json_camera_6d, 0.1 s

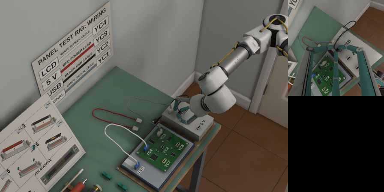R 138 61 1688, -42 17 89, 74 63 22, 15, tips 0 -15 200, 12 7 199, -11 6 200. Base. Camera 1437, 0 -63 -78
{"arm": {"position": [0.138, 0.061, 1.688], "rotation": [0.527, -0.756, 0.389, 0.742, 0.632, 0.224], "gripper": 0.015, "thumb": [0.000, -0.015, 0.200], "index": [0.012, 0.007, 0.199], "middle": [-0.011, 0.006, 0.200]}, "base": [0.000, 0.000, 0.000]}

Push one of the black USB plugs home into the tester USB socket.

{"arm": {"position": [0.140, 0.063, 1.687], "rotation": [0.496, -0.790, 0.362, 0.779, 0.589, 0.217], "gripper": 0.001, "thumb": [0.000, -0.015, 0.200], "index": [0.007, 0.006, 0.197], "middle": [-0.005, 0.005, 0.198]}, "base": [0.000, 0.000, 0.000]}
